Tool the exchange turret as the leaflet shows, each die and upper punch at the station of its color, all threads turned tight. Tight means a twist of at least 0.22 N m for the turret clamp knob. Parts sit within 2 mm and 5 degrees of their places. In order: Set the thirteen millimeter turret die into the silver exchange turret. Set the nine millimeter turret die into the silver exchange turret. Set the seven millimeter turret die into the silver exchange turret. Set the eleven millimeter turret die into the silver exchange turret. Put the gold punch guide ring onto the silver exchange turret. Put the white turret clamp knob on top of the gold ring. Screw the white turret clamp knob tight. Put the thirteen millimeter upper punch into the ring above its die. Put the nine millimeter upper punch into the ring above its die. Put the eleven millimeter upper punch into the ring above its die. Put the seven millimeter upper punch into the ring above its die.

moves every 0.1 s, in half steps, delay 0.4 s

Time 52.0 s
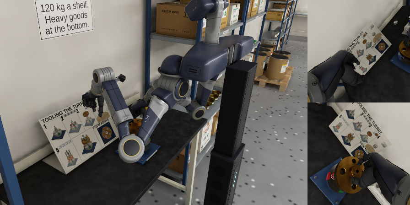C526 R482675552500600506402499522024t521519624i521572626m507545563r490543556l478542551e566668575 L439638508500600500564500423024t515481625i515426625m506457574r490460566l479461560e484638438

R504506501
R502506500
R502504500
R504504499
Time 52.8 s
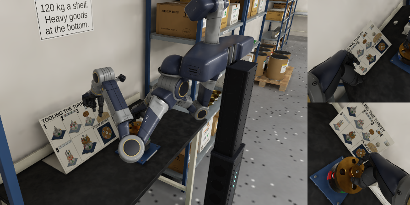C526 R482680552501600506402499522024t521519624i521572626m507545563r490543556l478542551e569669575 L439638508500600500564500423024t515481625i515426625m506457574r490460566l479461560e484638438

hold
hold
R502494502
hold
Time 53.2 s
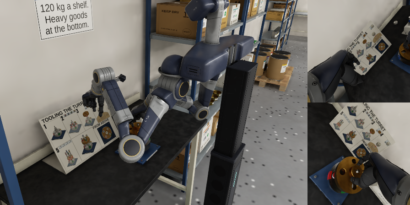C526 R483681552500600506402499522024t521519624i521572626m507545563r490543556l478542551e569669575 L439638507500600500564500423024t515481625i515426625m506457574r490460566l479461560e484638438

hold
hold
hold
hold
hold
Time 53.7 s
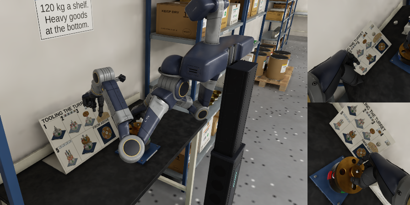C526 R482681552501600506402499522025t521519625i521572626m507545563r490543556l478542551e569669575 L439638508500600500564500423024t515481625i515426625m506457574r490460566l479461560e484638438

hold
R504502499t501526493i498473491
R504506499t500509498i498491498
R504504501502502500500t500499500i501501500
Rt501498500i502502500
R504504501500502500500t501497500i501503500
R504500501t501497500i502504500
R504486499t498492500i499509500m500499505r500498503l500498504
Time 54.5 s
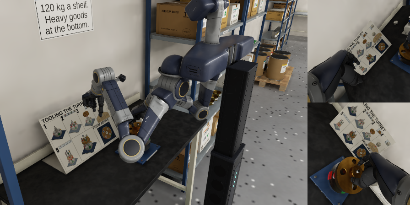C526 R482682552500600506402499522026t520518624i519573626m507545563r490543556l478542551e569669575 L439638507500600500564500423024t515481625i515426625m506457574r490460566l479461560e484638438

R500472502t496494500i497507500m500500506r500497504l500499503
R493468516t495497500i495503500m500500506r500498506l501498506
R484472533500502500500t496501500i496500500m500500506l501500503
R468488561l500500503
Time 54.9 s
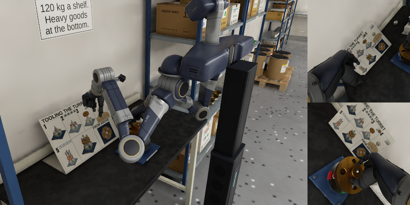C526 R483682552500600506403499523030t521515624i521576626m507545563r490543556l478542551e570669575 L439638508500600500564500423024t515481625i515426625m506457574r490460566l479461560e484638438

R454506582498502500500m500499504r500500502l500500502
R448518593498504500500r500500502
R448524593498504500500r500500502
R450528593r500500502l500500501
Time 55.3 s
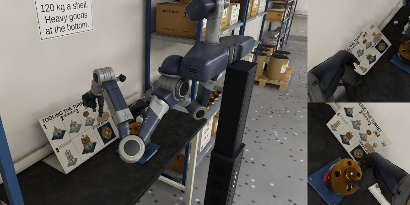C526 R480676556500600506403499524038t516510624i516582626m507544570r490540562l479540556e565668576 L439638507500600500564500423024t515481625i515426625m506457574r490460566l479461560e484638438

R454530594498504502500
R459530599
R468530601498504502500l501499501
R476530604498504502500
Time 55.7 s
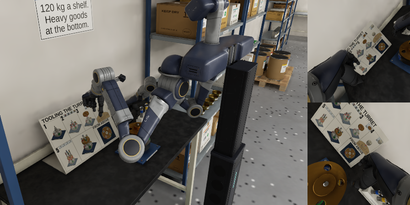C526 R468680577501600505403500526037t515511625i516582626m507543574r490540565l478540558e560666580 L439638508500600500564500423024t515481625i515426625m506457574r490460566l479461560e484638438

R483532605498504502500
R491532605498504502500
R499530606498504502500
R505530607498504502500
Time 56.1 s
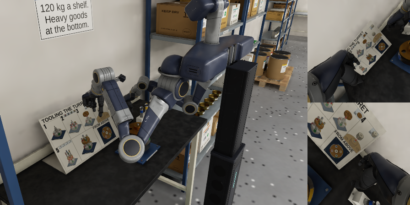C526 R459686596501600503404500528037t515511625i516582626m507543574r490540566l478540559e557664584 L439638507500600500564500423024t515481625i515426625m506457574r490460566l479461560e484638438

R511530606
R513532605500504502500
R513536603
R513540591498504500500
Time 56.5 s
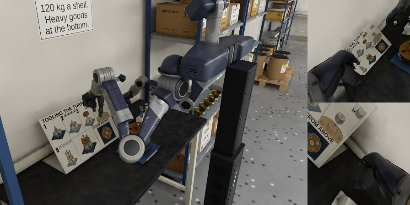C526 R456694622501600501405500531037t515511625i516582626m507543574r490540566l479539560e553661592 L439638508500600500564500423024t515481625i515426625m506457574r490460566l479461560e485638438

R510542577
R507538552
R507528525
R505514507
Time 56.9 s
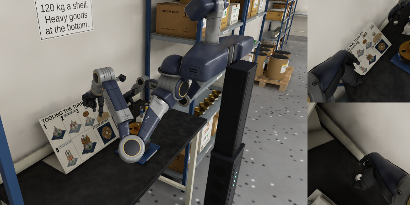C526 R459702645500600500406500533037t515511625i516582626m507543574r490540566l479539560e550656600 L439638508500600500564500423024t515481625i515426625m506457574r490460566l479461560e485638438

R502502500
hold
hold
hold
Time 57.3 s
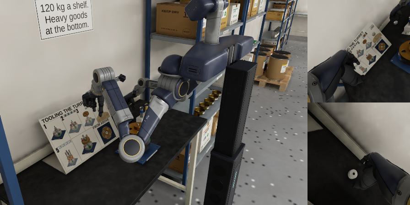C526 R460710654501600499406501534037t515511625i516582626m507543574r490540566l479539560e548654603 L439638508500600500564500423024t515481625i515426625m506457574r490460566l479461560e485638438

hold
R504512499t500504500i500496500
R504524499500502502500
R502530500t500504500i500495500
R502530500t500504500i500495500
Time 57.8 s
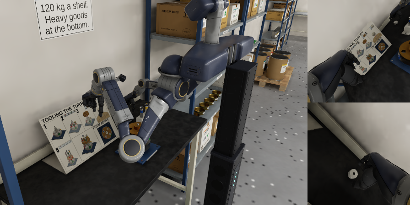C526 R459710654500600500406500534037t515511625i516582626m507543574r490540566l479539560e548654603 L439638508500600500564500423024t515481625i515426625m506457574r490460566l479461560e485638438

R502522500t500504500i500495500
R504514499t500504500i500494500
R504506499t500504500i500494500
R502502500500498500500t499504500i499494500
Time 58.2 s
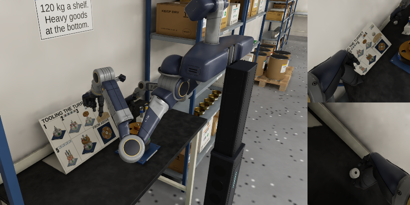C526 R460716654500600500406500535030t515515625i516577626m507543574r490540566l479539560e548653603 L439638508500600500564500423024t515481625i515426625m506457574r490460566l479461560e485638438

Rt499504500i499494500
Rt500505500i500493500
R504498499t501504499i501495499
R504498499500498500500t501509498i502490497m500500498r500500498l500501498
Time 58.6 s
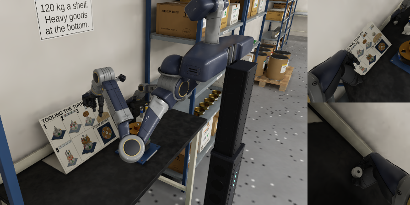C526 R460718654500600500406500535023t516519625i516571626m507543574r490540566l479539560e548653603 L439638508500600500564500423024t515481625i515426625m506457574r490460566l479461560e485638438

Rt501515496i502486495m500500497r500500497l501500497
R502496500500498500500i502486496m500500497l501500497
R502488498500498500500t501516497i502485496m500500497r500500497l501500497
R503478493500496500500m500500497r500500497
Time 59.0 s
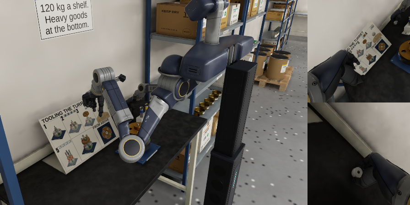C526 R459719654500600500406500534020t515521625i515567626m507543574r490540566l479539560e547653603 L439638508500600500564500423024t515481625i515426625m506457574r490460566l479461560e485638438

R502464477500490500500m500500497l500500498
R498456458500484500500m500500497r500500497l500500498
R494450434500478500500
R493450416500474500500m500500497r500501497l500501498
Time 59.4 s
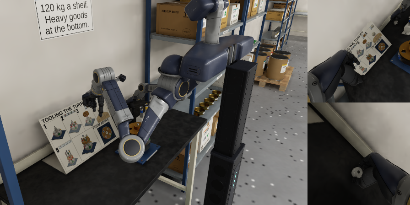C526 R459718654500600500405500532018t515522624i515567625m507544571r490540563l479539556e547653604 L439638508500600500564500423024t515481625i515426625m506457574r490460566l479461560e485638438

R493450408500470500500
R493454406498468500500m500500497l500501498
R493456406498468500500m500501498r499501499
R495458405500466500500
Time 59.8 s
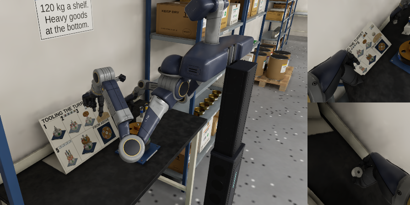C526 R459709645500600500402500522018t515522624i515567626m507544567r490540559l479539554e550656600 L439638508500600500564500423024t515481625i515426625m506457574r490460566l479461560e485638438

R498458403500464500500
R505458404498464500500m500501499r500501499l500501499
R513458406498464500500
R520456407498464498500
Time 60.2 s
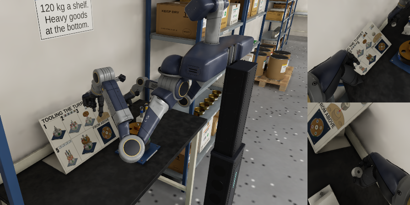C526 R457699625500600500400500499018t515522624i515567626m507544564r490541557l479541552e552659596 L439638508500600500564500423024t515481625i515426625m506457574r490460566l479461560e485638438

R526456408500464498500
R532458409500466500500
R539458412498466500500
R543458415498466500500
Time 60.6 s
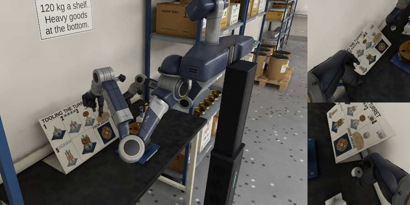C526 R458689601499600500405499469019t515522624i515567626m507545563r490542556l478542551e553661592 L439638508500600500564500423024t515481625i515426625m506457574r490460566l479461560e485638438

R548458418500466498500
R552460417500468498500
R552462415498470500500
R552466417498470500500
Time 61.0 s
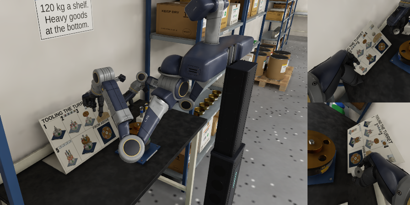C526 R463681583499600500415500448019t515522624i515567626m507545563r490542556l478542551e554662590 L439638508500600500564500423024t515481625i515426625m506457574r490460566l479461560e484638438

R547478424500474498500
R541494437500480498500
R526510463498488498500
R511516484498494500500
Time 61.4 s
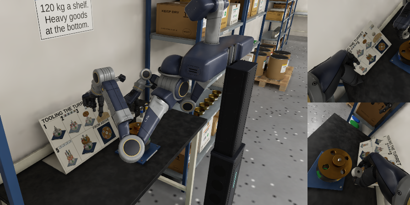C526 R474672565499600500430500429019t515522624i515567626m507545563r490542556l478542551e555663587 L439638508500600500564500423024t515481625i515426625m506457574r490460566l479461560e484638438

R506512497
hold
R502500502500500500500
hold
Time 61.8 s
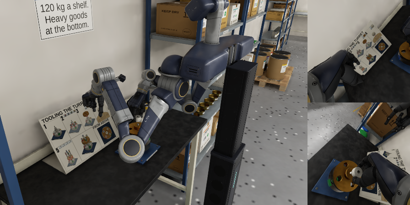C526 R482671552500600500441500419019t515522624i515567626m507545563r490542556l478542551e556664585 L439638507500600500564500423024t515481625i515426625m506457574r490460566l479461560e484638438

hold
R504500499
R506502499
R506506499
R504508499
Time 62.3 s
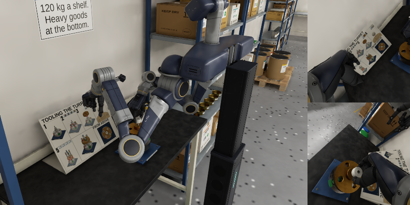C526 R482673551500600500442500418019t515522624i515567626m507545563r490542556l478542551e557664584 L439638508500600500564500423024t515481625i515426625m506457574r490460566l479461560e484638438

R502510502
R502508502
R504504501
hold
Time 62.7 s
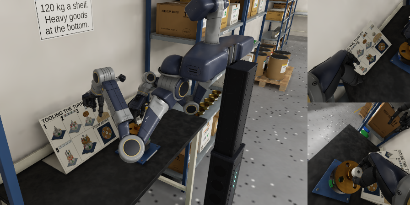C526 R483674551500600500442500418019t515522624i515567626m507545563r490542556l478542551e558665584 L439638508500600500564500423024t515481625i515426625m506457574r490460566l479461560e484638438

hold
R504498501500508500500
R503496504500516500500
R503496504500522500500
R503496504500530500500
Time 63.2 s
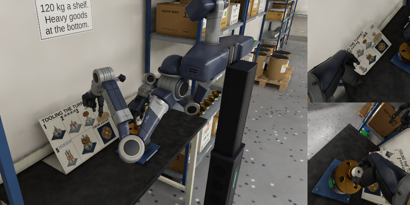C526 R483675551500600500442500418019t515522624i515567626m507545563r490542556l478542551e559665584 L439638507500600500564500423024t515481625i515426625m506457574r490460566l479461560e484638438

R505498503500552500500
R503498504502576500500
R505498503502586500500
R505498503500590500500
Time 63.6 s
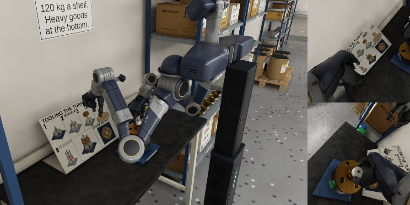C526 R482675551500600500434500425019t515523624i515567626m507545563r490542556l478542551e561666583 L439638507500600500564500423024t515481625i515426625m506457574r490460566l479461560e484638438

R505498503500590500500
R505498503502590500500
R504498501502590500500
R504498501502588500500
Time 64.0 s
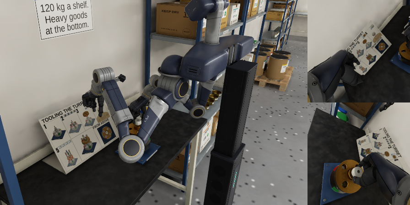C526 R482675551501600500406500465018t515523624i515568626m507545563r490542556l478542551e567668579 L439638507500600500564500423024t515481625i515426625m506457574r490460566l479461560e484638438

R504498501502578500500
R504498501500564500500
R504498501500536500500
R504498501500512500500
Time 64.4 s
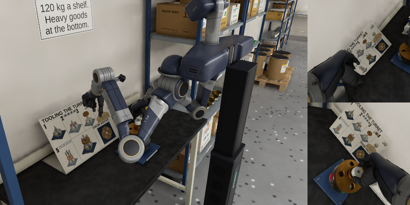C526 R482675551500600500408500539018t516523624i515568626m507545563r490542556l478542551e562667575 L439638508500600500564500423024t515481625i515426625m506457574r490460566l479461560e484638438

hold
hold
Rt500510498i501487497r500501500
R504498501500494498500t500504499i501496499
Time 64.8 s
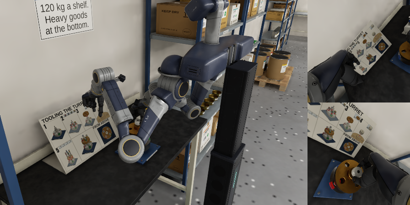C526 R482675551499600500429500570019t516523624i515568626m507545563r490542556l478542551e556665572 L439638507500600500564500423024t515481625i515426625m506457574r490460566l479461560e484638438

R504498501500476498500t500499500i500501500r500499500
R504500501500454500500t499498500i500502500r500499500
R504500499498426500500t499497500i500503500
R502500500498404500500t499496500i500504500
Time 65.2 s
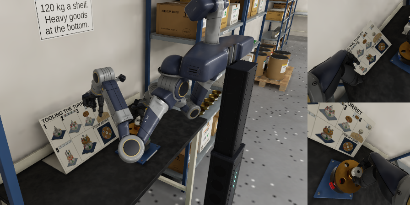C526 R482675552499600500430500571019t516523625i515568626m507545563r490542556l478542551e556665572 L439638508500600500564500423024t515481625i515426625m506457574r490460566l479461560e484638438

R502498500498396502500t500498500i500505500m500499505r500500503l501498502
R502496500498394502500t499500500i500503500m500498507r500499503l500498505
R502496498498394502500t500501500m499498507r500499507l500499504
R502498500498394502500i500499500m499500506l500499506
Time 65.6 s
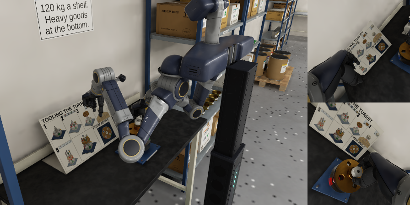C526 R483675552501600500410501544023t516521625i515571626m507545563r490542556l478542550e562667575 L439638508500600500564500423024t515481625i515426625m506457574r490460566l479461560e484638438

R502498500498394502500t500501500m500500505
R502498500498394502500i500499499r500500502l501499504e441474543
R502498502498394500500r500500502
R504498501498394500500
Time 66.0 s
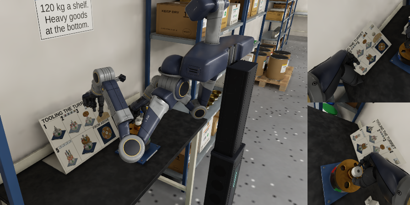C526 R483675551501600501406501467025t515519625i515575626m507543569r490541560l478540554e567668578 L439638508500600500564500423024t515481625i515426625m506457574r490460566l479461560e484638438

R504498499498392500500r500500501
R504498497500392500500
R504496497500394500500e415428536
R504498497498396500500e417412546
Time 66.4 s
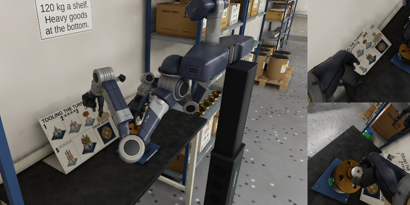C526 R483675551500600501458501409024t515520625i515574625m507543574r490541565l479539559e555663587 L439638508500600500564500423024t515481625i515426625m506457574r490460566l479461560e484638438

R503498504498410500500e427410536
R505498503500426500500e444424514
R504498501500458500500
R504498501498486500500
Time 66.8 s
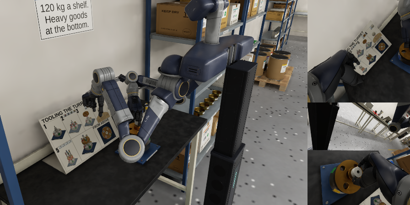C526 R483675551500600500546500411024t515519625i515574625m507543574r490541565l479539560e533645596 L439638507500600500564500423024t515481625i515426625m506457574r490460566l479461560e484638438

hold
R504500501
hold
hold
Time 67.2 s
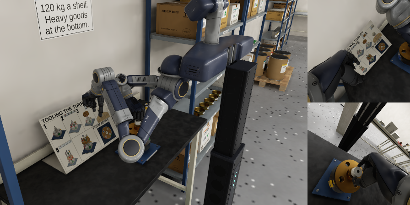C526 R483675551500600500580500439024t515520625i515574625m507543574r490541565l479539560e526636598 L439638507500600500564500423024t515481625i515426625m506457574r490460566l479461560e484638438

hold
R504500497
hold
hold
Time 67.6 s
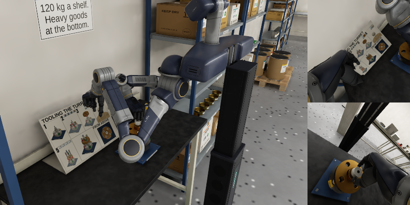C526 R483675552500600499580499440024t515520625i515574625m507543574r490541565l479539560e526636598 L439638508500600500564500423024t515481625i515426625m506457574r490460566l479461560e484638438

hold
R503500504t500506500i500496500e497490507
Re496486511
R505500503502502500500
R504498501500506500500t500499499i500496500
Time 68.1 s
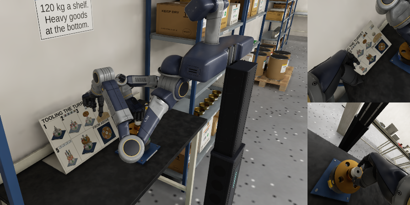C526 R483675551500600499580500440024t515520625i515574625m507543574r490541565l479539560e526636598 L439638507500600500564500423024t515481625i515426625m506457574r490460566l479461560e484638438

R504498499500524500500
R504498501500546500500t501503499i499500500
R504500501500572500500t501510499i500496499m500500499l500501499
R502500502500594500500t501515498i501491498m500500497r500500497l500500497
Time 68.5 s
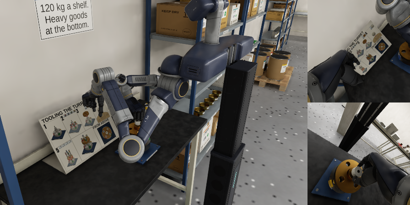C526 R483675552500600500579500439019t515523625i515571625m507543574r490541565l479539560e525634599 L439638508500600500564500423024t515481625i515426625m506457574r490460566l479461560e484638438

R502498502500604500500t502517497i502487497l501500497
R502498502500606500500m500500497r500500497l501500497e583560511
R502500500500606500500t503515497i502486497m500500497r500500497l501501497
R504500499500606500500t503514497m500500497
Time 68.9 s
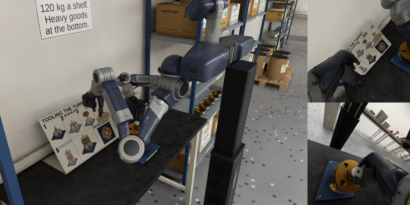C526 R483675551500600500555500416019t514522624i515570625m507543574r490541565l479539559e532640603 L439638507500600500564500423024t515481625i515426625m506457574r490460566l479461560e484638438

R504498501500606500500m500500497r500500497l500500498
R502500502500606500500m500500497r500500497l500500498
R502500502500606498500
R502500502500606498500i501485496m500500497r500501498l500501498
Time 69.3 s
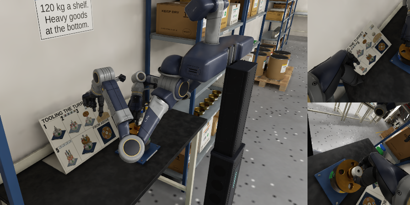C526 R483675552500600500479500402017t514525624i516570625m507543570r490541562l479539556e550653605 L439638508500600500564500423024t515481625i515426625m506457574r490460566l479461560e484638438

R502500502502604500500
R504500501502604500500
R502502502502606500500m500501498r499501499l500501499
R502502502502604498500
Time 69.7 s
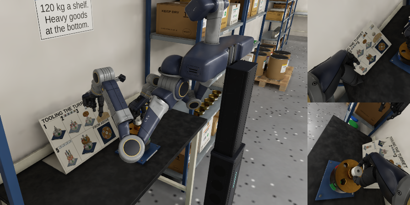C526 R483675552500600500415500447017t514525624i516570626m507544566r491540558l479540553e563663596 L439638507500600500564500423024t515481625i515426625m506457574r490460566l479461560e484638438

R502500502502594500500e429478478
R502500502502578500500m500501500r500501499
R502500502500544500500
R502500502500514500500
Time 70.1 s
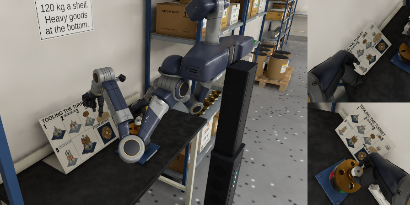C526 R483675552500600499403500523017t515524624i515569625m507544564r490541557l479541552e561665587 L439638507500600500564500423024t515481625i515426625m506457574r490460566l479461560e484638438

hold
hold
Rt501512498i501490498
R502500502500496500500t500504499i500497499
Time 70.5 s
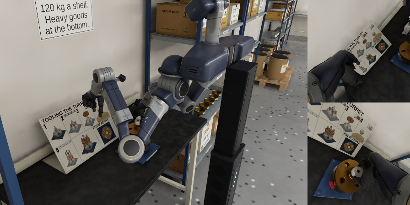C526 R483675552499600500429500570018t515524625i515569625m507545563r490542556l478541551e550662583 L439638507500600500564500423024t515481625i515426625m506457574r490460566l479461560e484638438

R502500502500478500500t500499500i500501500
R502500502500454500500t500498500i500502500
R502500502500426500500t499497500i500503500
R504500501500406500500i500503500
